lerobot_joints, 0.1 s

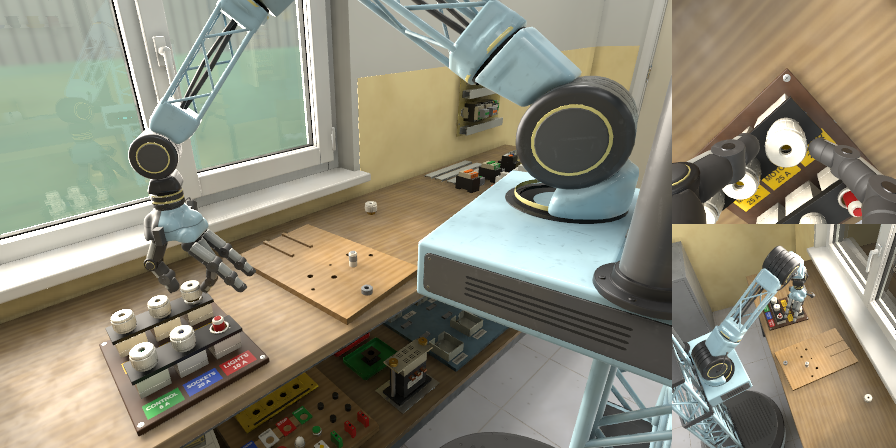R joints -5 50 29 100 -35 40 -160, 667 302 96, -1 0 -100, -83 -55 1, 47, tips 0 -36 176, 30 124 157, 0 34 178, -30 124 157. Torso joints 551. Camera -50 644 544, 60 -69 -41, -77 -64 -5
{"j1.pos": -5.0, "j2.pos": 49.6, "j3.pos": 29.3, "j4.pos": 100.3, "j5.pos": -35.0, "j6.pos": 40.0, "j7.pos": -160.0, "grip.pos": 31, "thumb_x.pos": 0.0, "thumb_y.pos": -35.9, "thumb_z.pos": 175.8, "index_x.pos": 30.3, "index_y.pos": 124.2, "index_z.pos": 157.4, "middle_x.pos": 0.0, "middle_y.pos": 34.3, "middle_z.pos": 178.0, "ring_x.pos": -30.3, "ring_y.pos": 124.4, "ring_z.pos": 156.8, "t1.pos": 550.8}

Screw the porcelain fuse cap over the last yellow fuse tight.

{"j1.pos": -5.1, "j2.pos": 49.6, "j3.pos": 29.3, "j4.pos": 100.3, "j5.pos": -34.9, "j6.pos": 40.0, "j7.pos": -159.8, "grip.pos": 23, "thumb_x.pos": 0.0, "thumb_y.pos": -28.9, "thumb_z.pos": 175.8, "index_x.pos": 30.3, "index_y.pos": 124.0, "index_z.pos": 157.6, "middle_x.pos": 0.0, "middle_y.pos": 25.8, "middle_z.pos": 178.0, "ring_x.pos": -30.3, "ring_y.pos": 123.9, "ring_z.pos": 157.3, "t1.pos": 550.8}
